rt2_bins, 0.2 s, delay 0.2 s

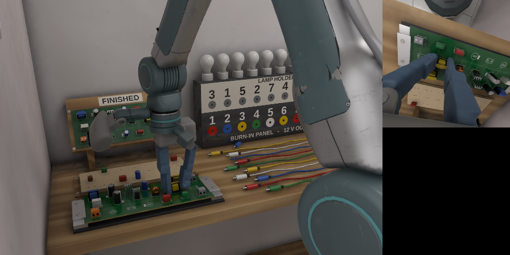R 479 -39 32, -1 -1 -100, 33 94 -1, 21. Base. Camera -98 347 398, 75 -58 -32, -62 -78 -3

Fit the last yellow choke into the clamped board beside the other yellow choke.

0 128 128 127 128 128 128 154 128 128 128
